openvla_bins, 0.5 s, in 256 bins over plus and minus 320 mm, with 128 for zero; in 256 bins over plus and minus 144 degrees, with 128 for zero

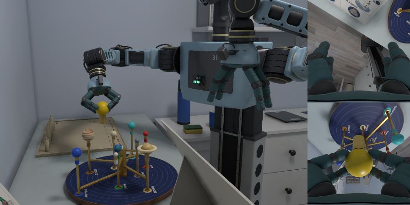R -179 37 1040, 19 93 -32, 94 -7 34, 29, tips 19 -23 109, 19 23 110, -19 22 109, -19 -23 109. L 204 -7 712, 1 98 21, -70 -14 70, 112, tips 19 66 131, 19 -66 131, -19 -66 131, -19 66 131. Base. Camera 448, 0 -98 -21

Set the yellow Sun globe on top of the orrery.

153 138 92 128 107 124 33 128 128 128 128 128 128 128 128 128 128 128 128 128 128 128 128 128 128 255 128 128 128 128 128 128 128 128 128 128 128 128 128 128 128
